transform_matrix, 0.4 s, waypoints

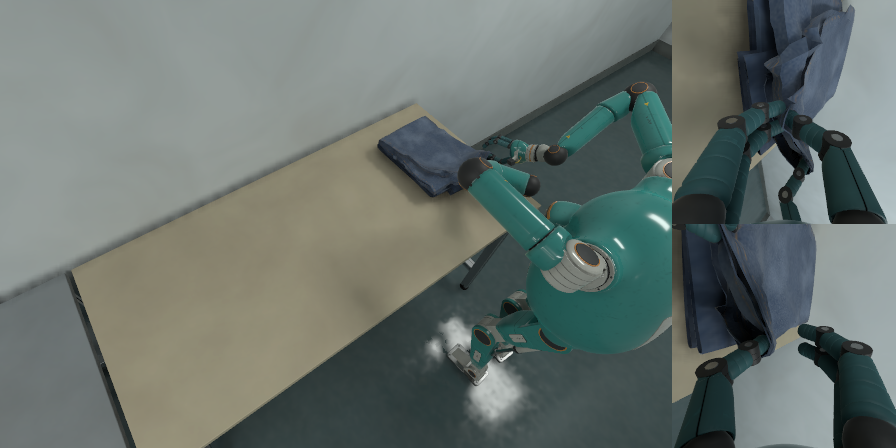R 524 -146 157, 85 22 -48, 47 10 88, 30, tips 0 -24 146, 12 23 147, -12 23 146. L 481 -41 118, 79 -9 -60, 60 -6 80, 0, tips 0 7 146, 12 -6 147, -12 -4 147. Base. Camera 40 963 1195, 44 -35 -83, -59 -81 3
right matrix: -0.237 0.469 0.851 0.524 0.971 0.100 0.216 -0.146 0.017 0.878 -0.479 0.157; gripper: 0.030; thumb: 0.000 -0.024 0.146; index: 0.012 0.023 0.147; middle: -0.012 0.023 0.146
left matrix: 0.107 0.598 0.794 0.481 0.994 -0.060 -0.089 -0.041 -0.006 0.799 -0.601 0.118; gripper: 0.000; thumb: 0.000 0.007 0.146; index: 0.012 -0.006 0.147; middle: -0.012 -0.004 0.147
base: 0.000 0.000 0.000

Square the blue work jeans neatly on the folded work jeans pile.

right matrix: -0.213 0.477 0.852 0.523 0.977 0.092 0.193 -0.152 0.014 0.874 -0.486 0.155; gripper: 0.029; thumb: 0.000 -0.024 0.145; index: 0.012 0.024 0.147; middle: -0.012 0.024 0.146
left matrix: 0.098 0.591 0.801 0.483 0.995 -0.053 -0.082 -0.033 -0.006 0.805 -0.593 0.122; thumb: 0.000 -0.026 0.124; index: 0.012 0.020 0.132; middle: -0.012 0.021 0.132
